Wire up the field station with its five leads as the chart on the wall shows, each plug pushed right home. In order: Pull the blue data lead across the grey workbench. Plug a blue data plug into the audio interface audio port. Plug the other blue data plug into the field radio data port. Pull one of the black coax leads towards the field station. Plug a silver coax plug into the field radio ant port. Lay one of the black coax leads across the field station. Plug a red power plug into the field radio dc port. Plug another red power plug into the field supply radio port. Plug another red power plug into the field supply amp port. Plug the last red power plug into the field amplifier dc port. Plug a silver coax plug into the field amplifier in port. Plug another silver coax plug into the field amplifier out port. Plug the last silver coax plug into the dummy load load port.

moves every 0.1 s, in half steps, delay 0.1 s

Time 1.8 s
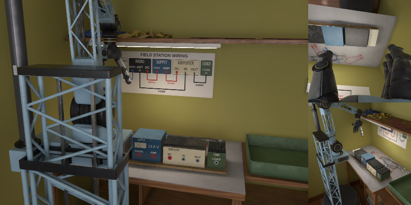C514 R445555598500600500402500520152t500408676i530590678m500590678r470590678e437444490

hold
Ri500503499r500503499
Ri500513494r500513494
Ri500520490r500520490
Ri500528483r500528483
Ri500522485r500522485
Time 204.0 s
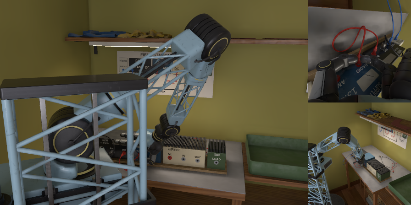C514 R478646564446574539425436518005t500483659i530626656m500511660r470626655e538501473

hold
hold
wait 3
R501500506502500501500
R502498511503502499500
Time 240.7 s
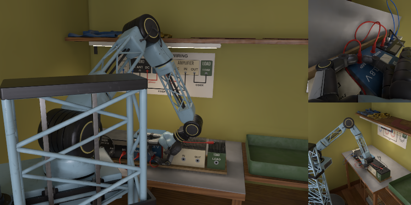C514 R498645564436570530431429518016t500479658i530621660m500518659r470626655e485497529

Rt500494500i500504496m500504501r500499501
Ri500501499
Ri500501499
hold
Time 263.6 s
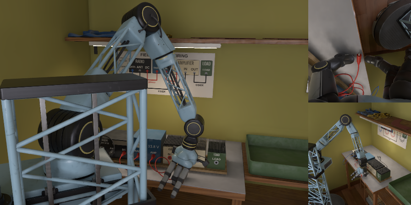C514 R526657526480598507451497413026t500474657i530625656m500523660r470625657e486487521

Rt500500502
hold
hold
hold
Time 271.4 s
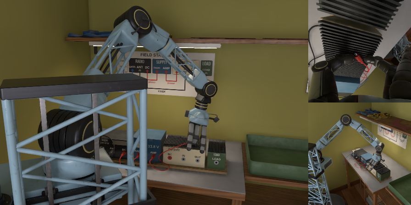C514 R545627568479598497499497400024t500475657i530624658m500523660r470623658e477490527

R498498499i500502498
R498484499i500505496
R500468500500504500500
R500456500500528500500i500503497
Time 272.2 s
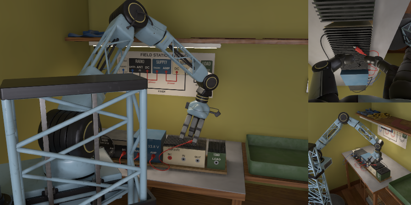C514 R545616568479598507454497411024t500475657i530625657m500523660r470624657e471484524

R496496499502596504500
R497494498502596504500e463480490
R496496499503596502500
R496498499504596501500
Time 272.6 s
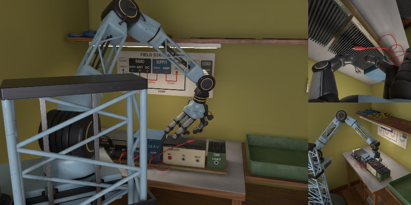C514 R544615569488597522406496466024t500475657i530625657m500523660r470624657e462480523

R494500501503594499500
R494500501503588499500
R496502502503584499500
R497504501503580499500
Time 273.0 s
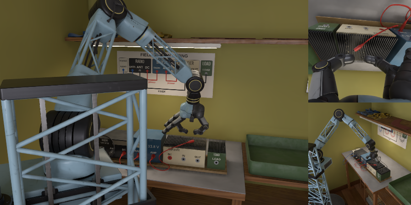C514 R543615569504596527404496527024t500475657i530625656m500523660r470624657e452479524

R496506499501574498500
R496506499501570498500
R497506501501566496500
R496508502499564497500
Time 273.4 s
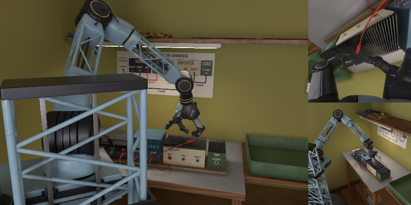C514 R543616569520596521439496579024t500475657i530625656m500523660r470624657e433488533

R496510502499564497500
R500516500499560497500e444568542
R500522500499556497500
R500522500500544500500
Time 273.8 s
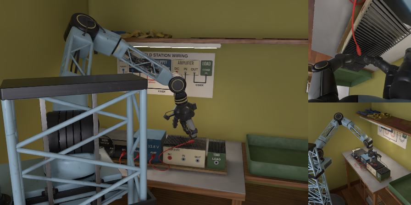C514 R543618569529595510477496597024t500475657i530625656m500523660r470624657e423498540

R499518502500528500500
R500510500500514500500
R501504498
hold
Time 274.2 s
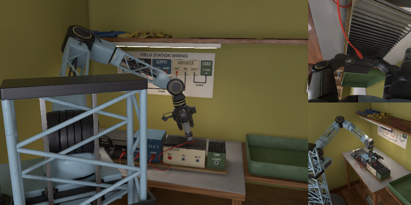C514 R543622569531595503501496600024t500475657i530625656m500523660r470624657e419508545

hold
R500500500500492500500
R498500499500480500500
R499498497501464498500
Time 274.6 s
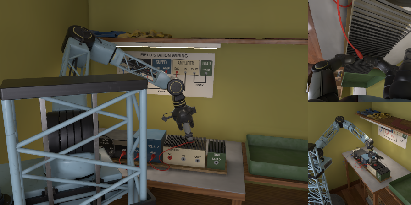C514 R543622569530595504496497600024t500475657i530625656m500523660r470624657e420506544

R498498499501452498500
R498496499500450500500
R498496499500456500500e545446467
R498498499500470500500
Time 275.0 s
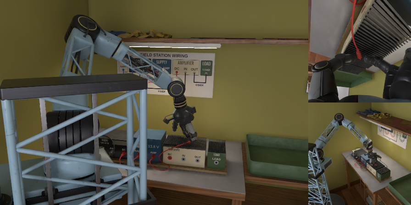C514 R543622569528595513467497594024t500475657i530625656m500523660r470624657e426497539

R498498499500482500500
R499500502
hold
hold
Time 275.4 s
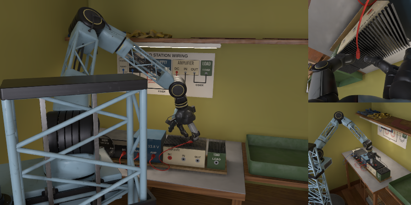C514 R542621569526595518452497588024t500475657i530625656m500523660r470624657e431491536

hold
R498502499500498500500
R498506496500494500500
R499508494502494501500
R498510496502496501500
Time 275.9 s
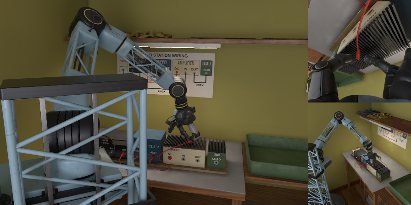C514 R542622569525595518450497587024t500475657i530625656m500523660r470624657e432491535

R498510499
R500512500
R501512498
R501512498
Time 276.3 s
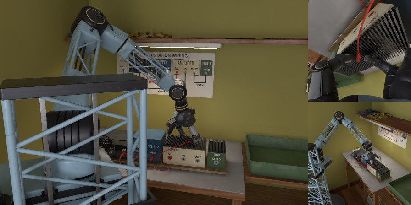C514 R542625568525595519449496586024t500475657i530625656m500523660r470624657e434491536

R500510500
R500510500
R500512500
R500498500t500500501
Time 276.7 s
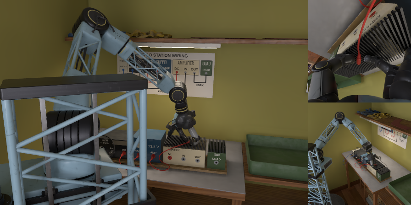C514 R542627568525595519449496586023t500476657i530625656m500523660r470624657e434492536

R497498501
hold
hold
hold
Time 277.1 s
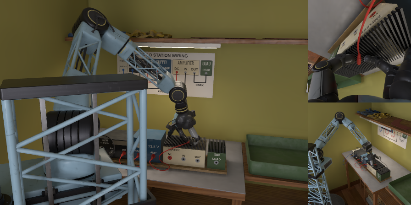C514 R542626568525595519449496586023t500476657i530625656m500522660r470624657e434492536

hold
R499498502t500501500m500498500
Rt500504500m500495500
R500498500
Rt500504500m500495500
Rt500503500m500495500
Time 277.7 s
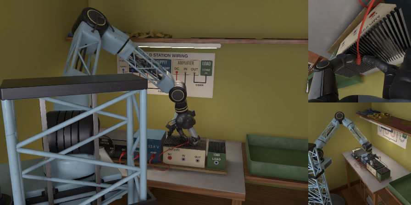C514 R542626568525595519449496586016t500479657i530625656m500518660r470624657e434492536

Rt500503500m500495500
Rt500503500m500495500
Rt500504500m500495500
Rt500504500m500495500
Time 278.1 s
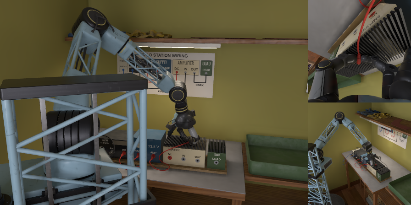C514 R542626568525595519449496586008t500482658i530625656m500513660r470624657e434492536

Rt500502498i500499501m500495497r500499501
Ri500496503r500497503
Rt500503498i500495505m500494497r500495504
Ri500495505
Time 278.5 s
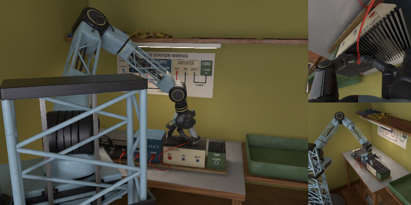C514 R542626568525595519449496586006t500482658i530623658m500511660r470623658e434492536

Rt500505498i500495504m500493497
Ri500498502r500497503
Rt500505498m500492496r500496503
hold
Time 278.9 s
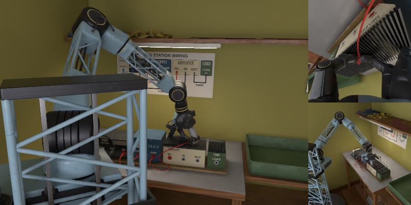C514 R542626568524595520449495586005t500483658i530619662m500511660r470618663e434491536

Rt500506497i500499500m500490495r500499501
Rt500507497m500489494r500498501
hold
Rt500508496i500499500m500488493r500499501
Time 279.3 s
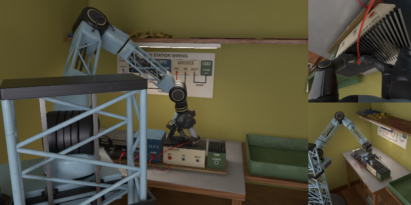C514 R542626568524595520449495586005t500483658i530618663m500511660r470615665e434491536

Rm500487493r500498501
Rt500509495m500486492r500497502
Ri500500501r500499501
Rt500510495m500485491r500498501
Rt500510494m500484490
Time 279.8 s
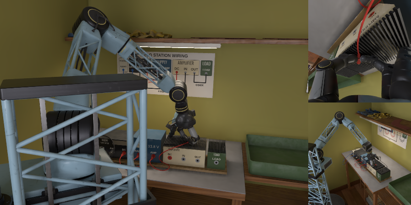C514 R542626568524595520449495586005t500483658i530617664m500511660r470613667e435491536

Rt500511494i500497502m500483490r500499500
Ri500495504m500482489r500498501
Rt500511493i500494505r500497502
Rt500512493m500481488
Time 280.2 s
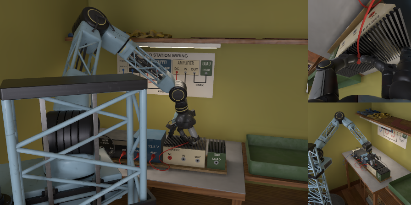C514 R542626568524595520449495586005t500483658i530618663m500511660r470610668e434491536

Ri500497503r500497502
Rt500513492m500480487
hold
Rt500514492i500496503m500478486r500498501
hold
Rt500514491m500477485r500497502
hold
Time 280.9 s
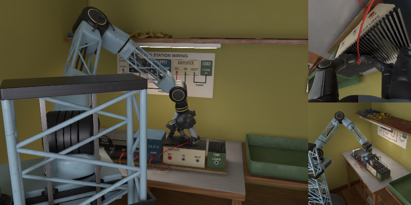C514 R542626568524595520449495586005t500483659i530616664m500511661r470603672e435491535

Rt500515490i500496503m500476483r500497501
hold
Rt500516489m500475482r500498501
hold
Rt500517489i500495504m500473481r500498501
hold
Rt500518488m500472479r500498501
hold
Ri500507494r500508496
Ri500512489r500518489
Ri500514486r500518488
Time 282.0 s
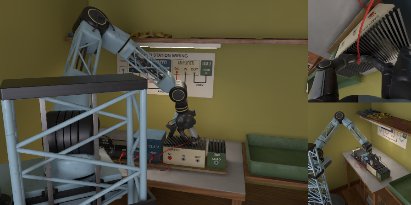C514 R542626568524595520449495586005t500483659i530617664m500511661r470601673e435491535

Ri500507493m500471479r500517487
Ri500497503r500512490
Ri500494506
Ri500494506
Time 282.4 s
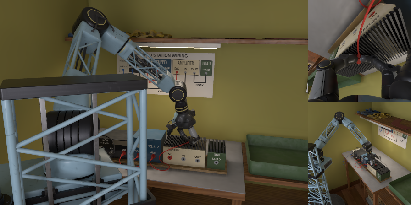C514 R542626568525595519449496586005t500483659i530626656m500511661r470624657e434492536

hold
hold
hold
R500486500
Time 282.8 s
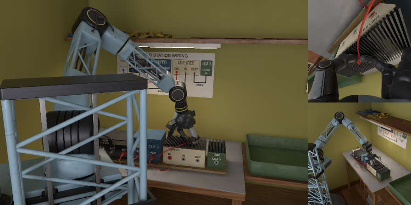C514 R542626568525595519449496586005t500483659i530621660m500511661r470626656e434492536

R498468499500498500500
R488446492506488506500
R478436483512478515500
R466452471517466525500
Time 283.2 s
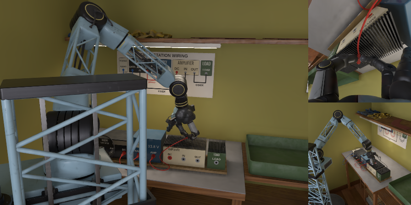C514 R540618567520595523444492582005t500483659i530621660m500511661r470626655e434487532

R454478468520456532500
R450496467519450534500
R450500467516448537500
R448504466514448540500
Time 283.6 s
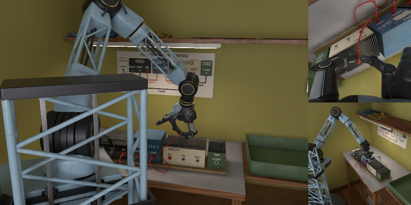C514 R529614561490592537425468558005t500483659i530621660m500511661r470626655e449474518

R451512465511448541500
R456536469510452540500
R460564474508460539500
R475592484509476530500
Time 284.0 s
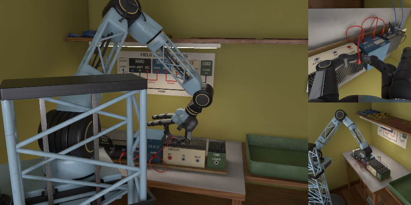C514 R518619554452581534422443526005t500483659i530621660m500511661r470626655e467479520

R487608491510492521500
R493600496509500515500
R499584497508504510500
R501558498
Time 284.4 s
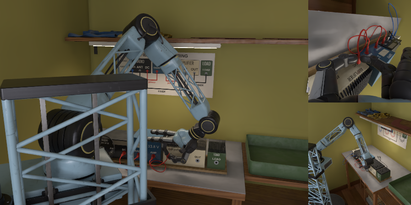C514 R515639553439570536430431516005t500483659i530621660m500511661r470626655e485497529

R498534499502502501500
R497514501502502501500
hold
R501500498
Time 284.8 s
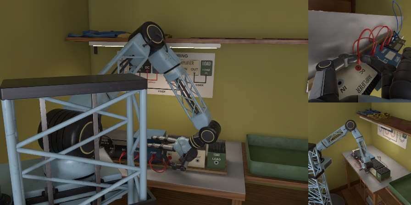C514 R515646553438569538431429516005t500483659i530621660m500511661r470626655e490504531

hold
hold
R504496501498498499500
R507494504
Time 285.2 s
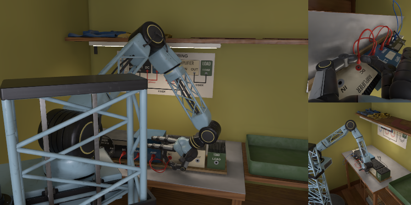C514 R515646553438569538431429516005t500483659i530621660m500511661r470626655e490504531

R508492505497498501500
R507492504497496501500
R504494505497496501500
R501498506
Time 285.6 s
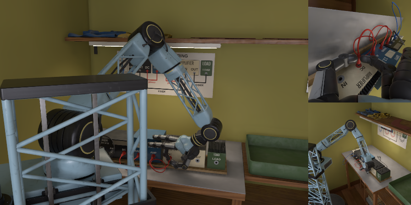C514 R517644554437570535431430516005t500483659i530621660m500511661r470626655e490504532

R500502507
R498502506
R498500506
R498500506
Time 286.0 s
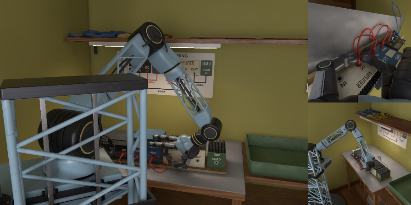C514 R517644555437570534431430516005t500483659i530621660m500511661r470626655e489505532

R498502506
R498502506
R500500507
R500500507
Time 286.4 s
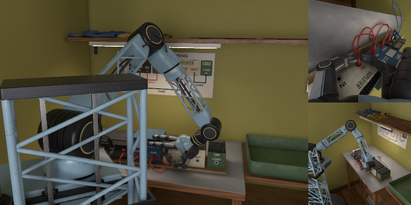C514 R516645556437570534431430516004t500483659i530621660m500511661r470626655e489505533

R500500500
hold
hold
R500500500
hold
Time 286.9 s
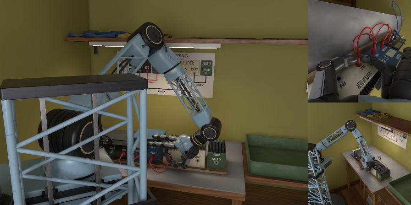C514 R516645556437570534431430516004t500483659i530621660m500511661r470626655e489505533

hold
R501498503
R501498510500502500500
R502498516500504500500
R503498517
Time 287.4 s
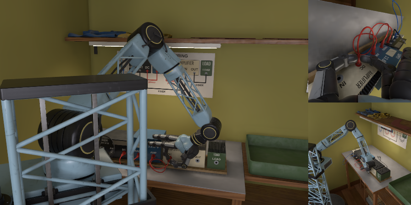C514 R517645557437570535431430517004t500483659i530621660m500511661r470626655e489505533

R503498517503502499500
hold
R502500508
R502500508500500500500
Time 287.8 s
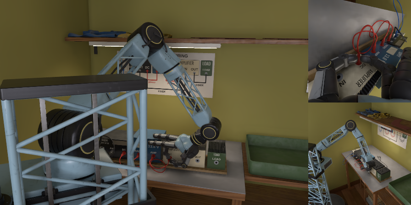C514 R517645558438569536431429517004t500483659i530621660m500511661r470626655e489505533

R502498511
hold
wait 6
R500500500t500510494i500501499m500484490
R500498500t500501500i500501500m500499500
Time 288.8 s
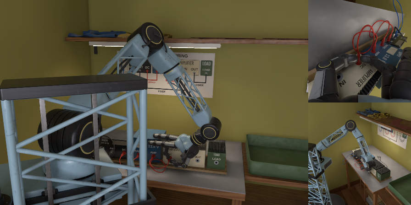C514 R517645558438570536431429518004t500483659i530621660m500511661r470626655e489505533

Rt500499500m500501500
Ri500499501
Rt500499500i500499501m500502500
Rt500498500m500502500
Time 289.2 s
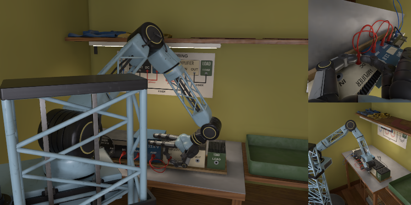C514 R517644558438569536431429518006t500482659i530621660m500511661r470626655e489505533

Rt500494500m500505500
Rt500491499i500502498m500509499r500499501
Rt500491499i500503497m500511500
Rt500495499m500508500
Rt500499500i500504496
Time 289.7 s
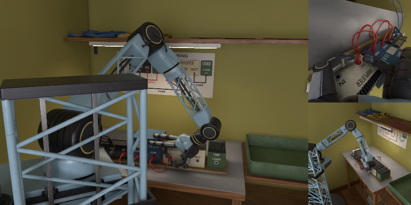C514 R517644558438569536431429518022t500475658i530621660m500520660r470626656e489505533

Rt500501500i500505496
R501496498t500504500i500504496m500497500
R509486494t500505499i500503497m500495498r500498502
R520474487t500502500m500498500r500500501
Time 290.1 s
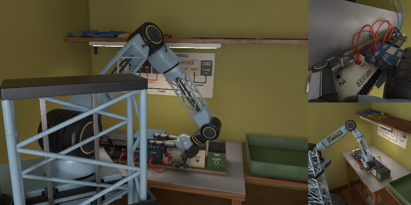C514 R517644558438569536431429518024t500475658i530624658m500522661r470625656e489504532

R536450478499492494500t500502499m500496498r500499501
R544428474498482489500t500505497i500494505m500490495r500494505
R535414480498466482500t500499500i500501500m500499500r500499500
R522412488499452476500t500500501m500503502r500505496
